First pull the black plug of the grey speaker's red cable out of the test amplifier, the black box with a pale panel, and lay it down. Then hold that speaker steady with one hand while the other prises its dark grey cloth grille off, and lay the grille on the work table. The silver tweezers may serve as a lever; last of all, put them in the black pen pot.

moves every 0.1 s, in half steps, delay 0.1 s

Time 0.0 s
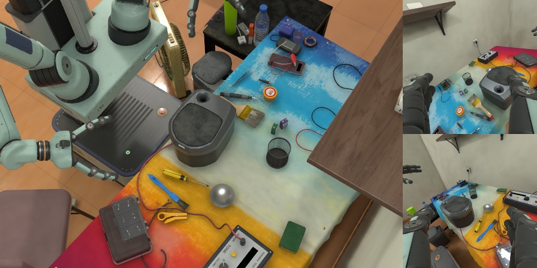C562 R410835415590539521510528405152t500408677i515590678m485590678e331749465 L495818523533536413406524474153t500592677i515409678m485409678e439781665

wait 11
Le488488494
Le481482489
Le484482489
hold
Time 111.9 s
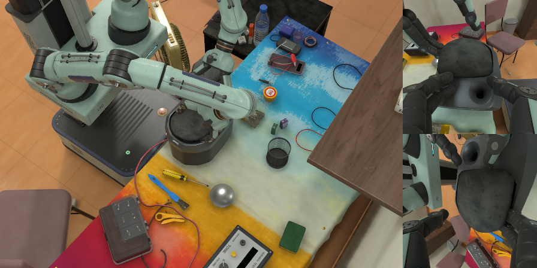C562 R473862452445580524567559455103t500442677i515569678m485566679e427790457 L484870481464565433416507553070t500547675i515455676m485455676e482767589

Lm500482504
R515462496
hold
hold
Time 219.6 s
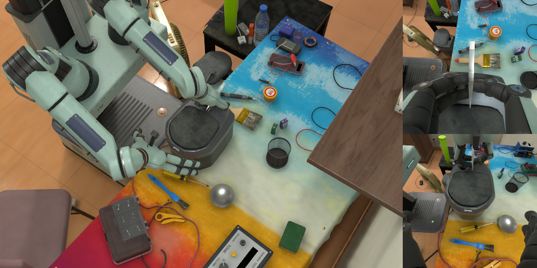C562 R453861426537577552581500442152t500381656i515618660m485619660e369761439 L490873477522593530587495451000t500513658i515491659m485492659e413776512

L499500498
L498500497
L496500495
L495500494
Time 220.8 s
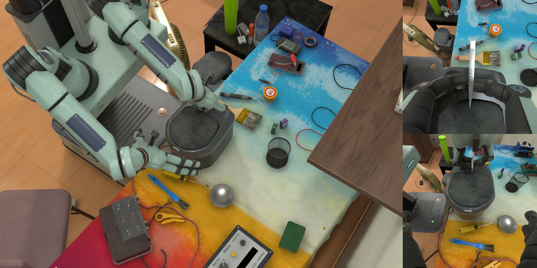C562 R453861426537577552581500442152t500381656i515618660m485619660e369761439 L488873475522593530587495451000t500514658i515492659m485492659e412778511

hold
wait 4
L502496503503500498500
L505494504506500495500
L504492502511500491500
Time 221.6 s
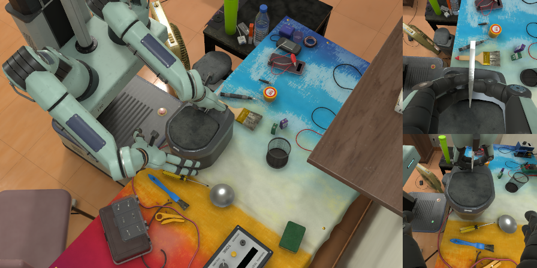C562 R453861426537577552581500442152t500381656i515618660m485619660e369761439 L489872475523592532587495451000t500514658i515492659m485492659e412778511

L500494500516500488500
L496494495522500486500
L496494495525498483500
L496494495522500483500
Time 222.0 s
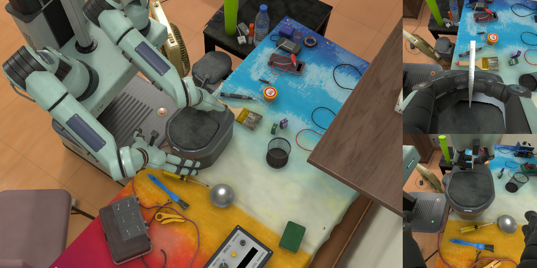C562 R453861426537577552581500441152t500381656i515618660m485619660e369761439 L489871475532584545587493450000t500514658i515492659m485492659e408786505

L496496495521500484500
L498496497516500488500
L499498498510500493500
L500498500505500496500
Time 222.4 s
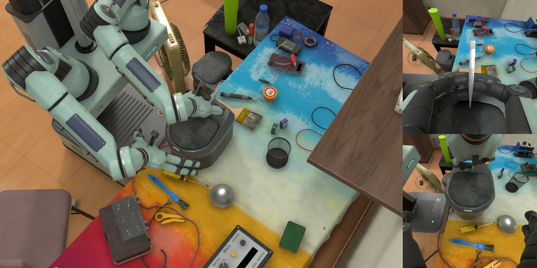C562 R453861426537577552581500441152t500381656i515618660m485619660e369761439 L488870475539575553586492450000t500514658i515492659m485492659e404793501

Lt500495498i500506496
hold
L500500500
hold
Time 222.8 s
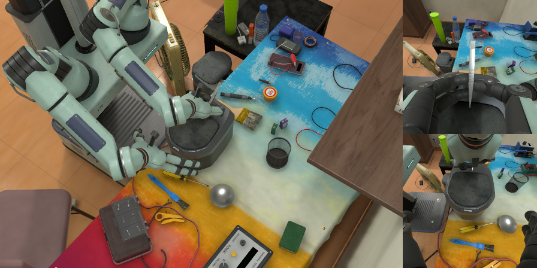C562 R453861426537577552581500442152t500381656i515618660m485619660e369761439 L488870475539574554586491450000t500514658i515492659m485492659e404793501

L499500498
L498502497
L498502497
L498504497
L498504497
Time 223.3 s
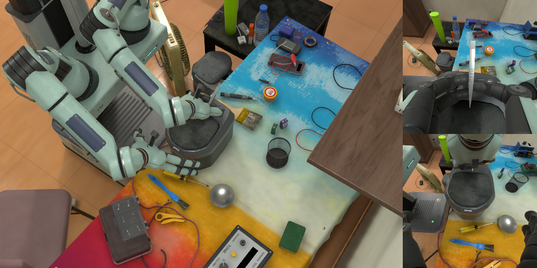C562 R453861426537577552581500442152t500381656i515618660m485619660e369761439 L488870474539574554586491450000t500514658i515492659m485492659e404794501

L498506497
L502498503
hold
L502498503
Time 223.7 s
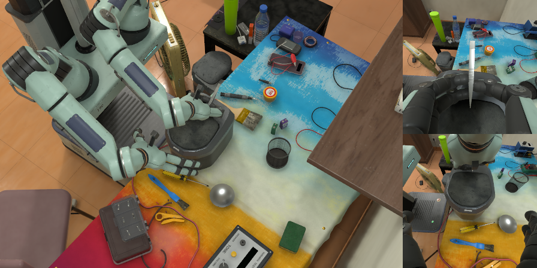C562 R453861426537577552581500441152t500381656i515618660m485619660e369761439 L488870474539574554586491450000t500514658i515492659m485492659e404794501

hold
hold
hold
L500500500501500502500
L499500498
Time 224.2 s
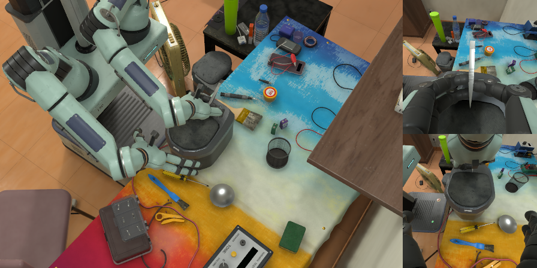C562 R453861426537577552581500442152t500381656i515618660m485619660e369761439 L488870474539574554586492449000t500514658i515492659m485492659e405794501

L499502498
L498502497
L498502497
L499502498
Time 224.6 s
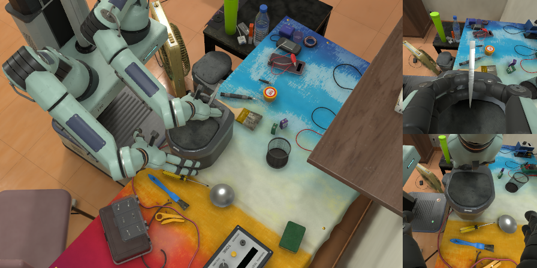C562 R453861426537577552581500442152t500381656i515618660m485619660e369761439 L487871473539574555586492449000t500514658i515492659m485492659e405794500

L499502498
L498502497
L499502498
hold
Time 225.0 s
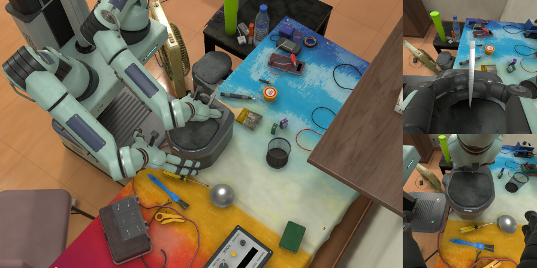C562 R453861426537577552581500442152t500381656i515618660m485619660e369761439 L487871473539574555586492449000t500514658i515492659m485492659e405795500

hold
L500500500
hold
L500500500498500501500
L500502500495500504500
L500502500490500507500
L500500503486500511500
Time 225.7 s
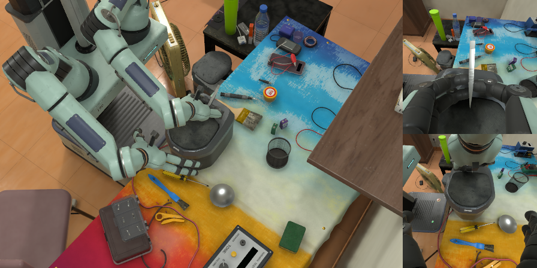C562 R453861426537577552581500442152t500381656i515618660m485619660e369761439 L487871473537577552586493450000t500514658i515492659m485492659e405793501

L501500504481500515500t500494497i500505497
L501498502478500514500
L501496502477500516500
L501494502476500518500
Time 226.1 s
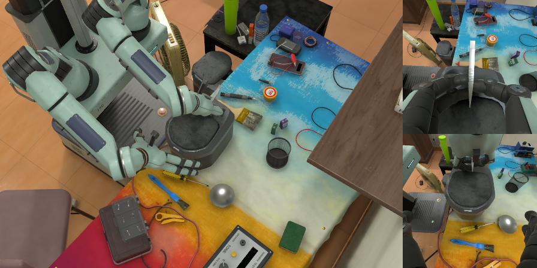C562 R453861426537577552581500442152t500381656i515618660m485619660e369761439 L487872473528587540587494451000t500513658i515491659m485492659e409784506

L502494503476500518500
L502494503477500516500
L501492502478500514500
L500490500479500516500
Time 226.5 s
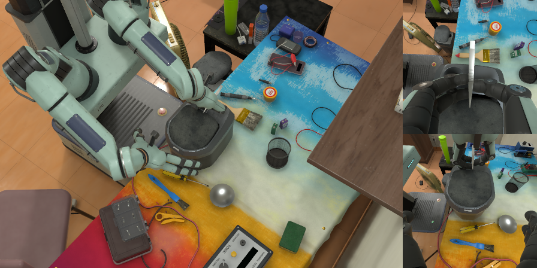C562 R453861426537577552581500442152t500381656i515618660m485619660e369762439 L487871473516596523587497452000t500513658i515491659m485491660e414775513

L500490500484500512500
hold
L497492500497500502500
hold
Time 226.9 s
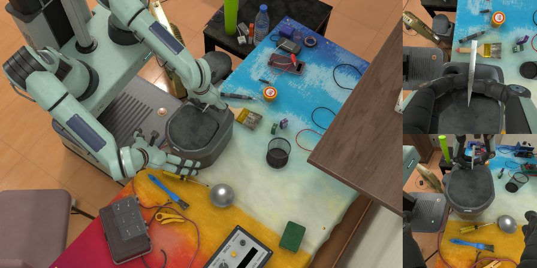C562 R453861426537577552581500442152t500381656i515618660m485619660e369761439 L487871473513597519588498452000t500513658i515491659m485490662e417772516

Lt500495497m500507494
R500500503
R508502514
R520504530502500499500
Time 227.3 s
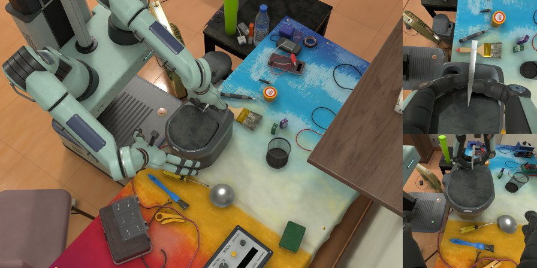C562 R454861427537577552581500441152t500381656i515618660m485619660e369761439 L487870473512597518588498452000t500513658i515491659m485490662e417772516

R533508550
R542512564502500499500
R547518570503500498500 Li500505498m500508493
R544524567
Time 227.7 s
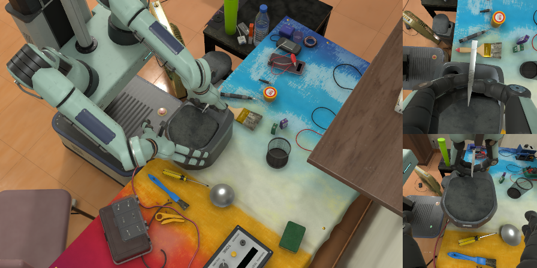C562 R462864439538575554581501442152t500381656i515618660m485619660e373761441 L487870473512598518588498452000t500513658i515491659m485490662e417772516

R538530556
R531534547500500497500
R522538536
R515538526
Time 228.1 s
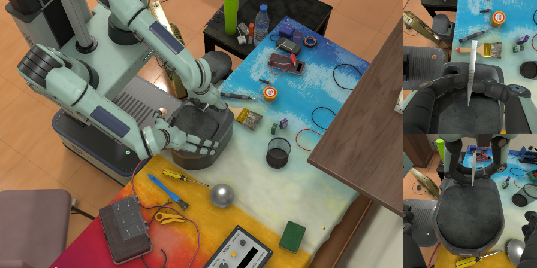C562 R469871449539574554581500442152t500381656i515618660m485619660e379763441 L487871473512597518588498452000t500513658i515491659m485490662e417772516

R513536520
R512534519 Lt500496498i500504499m500509492
R509530515
R509524511
